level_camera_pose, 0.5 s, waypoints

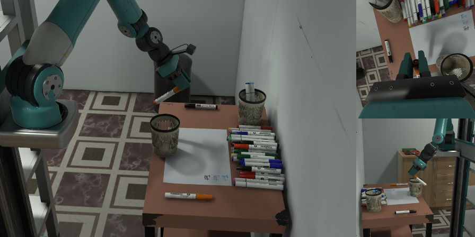R 37 751 1321, 61 79 -7, -12 1 -99, 16. Camera 949, 1 56 83, 100 -2 0
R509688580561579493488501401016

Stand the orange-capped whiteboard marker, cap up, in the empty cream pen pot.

R504670556594532485484500401000
